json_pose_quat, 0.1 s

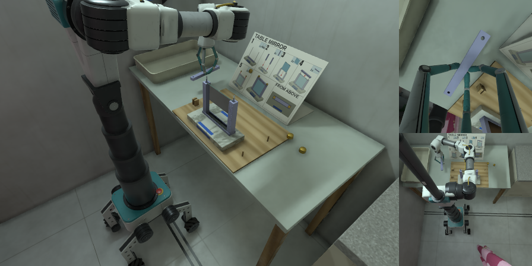R 556 96 929, 1 0 -100, 7 -100 0, 18, tips 0 -22 199, 7 10 196, -8 9 196. Base. Camera -144 -768 1530, 43 58 -69, 79 -61 -2
{"arm": {"position": [0.556, 0.096, 0.929], "rotation": [0.000, 0.999, 0.034, 0.004], "gripper": 0.018, "thumb": [0.000, -0.022, 0.199], "index": [0.007, 0.010, 0.196], "middle": [-0.008, 0.009, 0.196]}, "base": [0.000, 0.000, 0.000]}

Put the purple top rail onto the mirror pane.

{"arm": {"position": [0.532, 0.055, 0.978], "rotation": [0.000, 0.978, 0.210, -0.002], "gripper": 0.003, "thumb": [0.000, -0.008, 0.195], "index": [0.005, 0.000, 0.194], "middle": [-0.007, 0.001, 0.195]}}
